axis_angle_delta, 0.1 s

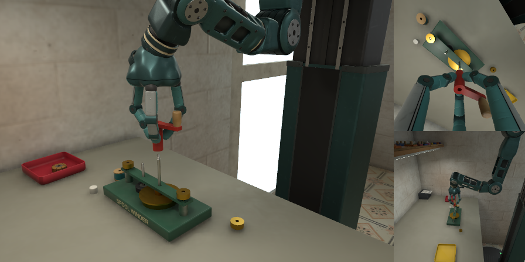R 409 2 166, 0 0 -100, -43 90 0, 14, tips 0 -15 151, 13 8 151, -13 7 151. Base. Camera 628 484 340, -51 -80 -31, -84 54 0

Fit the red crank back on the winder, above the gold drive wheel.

position: 0.0 0.0 -0.7; gripper: 0.0; thumb: 0.0 1.2 -0.6; index: -1.6 -0.9 -1.0; middle: 1.6 -0.9 -1.0
